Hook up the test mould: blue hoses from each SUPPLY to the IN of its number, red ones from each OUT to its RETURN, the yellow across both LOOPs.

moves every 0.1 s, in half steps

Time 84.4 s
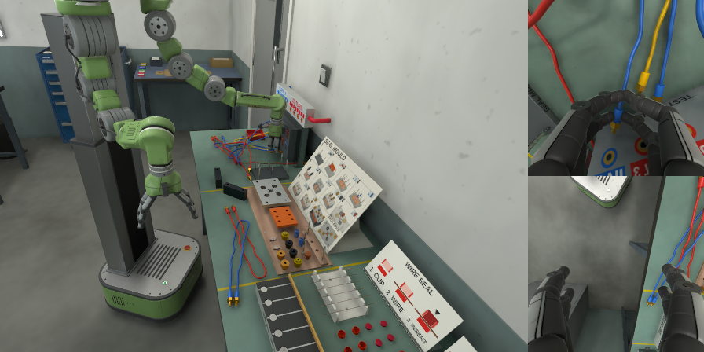C531 R444646420500600500593500536126t518426647i518574647m482574647r482426647e394601475 L528682608501600501522499598000t519514644i518505642m482492645r482514646e453603596

L472482496500498500500
L476470506500494500500
L485458521500490500500
L492444538500486500500
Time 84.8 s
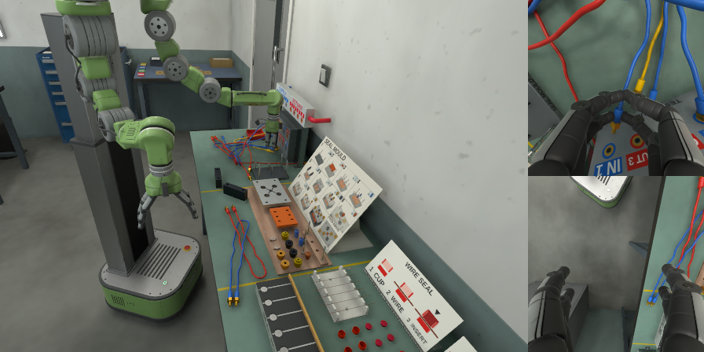C531 R444646420500600500593500536126t518426647i518574647m482574647r482426647e394601475 L524676609501600501518499598000t519514644i518505642m482492645r482514646e447605596

L493434548498482502500
L495428552498482502500
L495428552500482500500t500481491i500523483m500532480r500467482
L495426552500480500500t500488494i500515490m500524487r500476488
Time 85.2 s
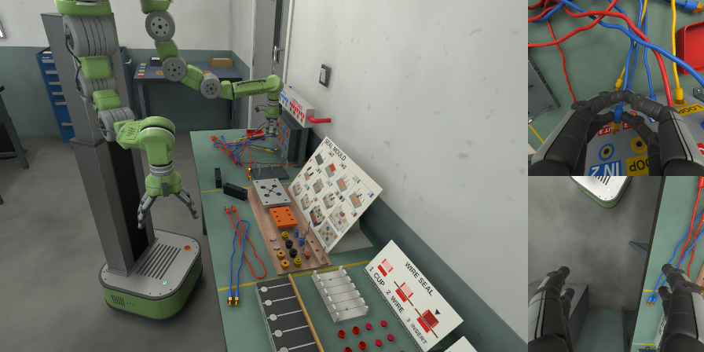C531 R445646420500600500593500536126t518426647i518574647m482574647r482426647e394601475 L523661620501600500504500600000t519514645i518505642m482492645r482514646e447601601

L495428552500480502500t500496498i500505497m500515494r500485494
L495426552500482502500t500503501i500496502m500505499r500495499
L495426550500482500500t500504501i500495502m500504499r500496499
L495426550500480500500i500495501
